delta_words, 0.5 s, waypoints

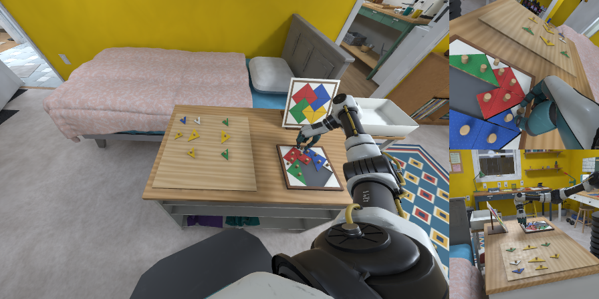R 404 549 459, -1 99 -11, -99 1 14, 9, tips 15 30 125, 15 64 126, 6 44 72, -10 41 64, -21 39 58. Base. Camera 579, 3 79 62, 100 -4 0

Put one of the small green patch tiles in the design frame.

R left 28 up 37 away 13 tipaway 2 open 4t500497500i500502500m500500502r500500502l500500502 B500500500
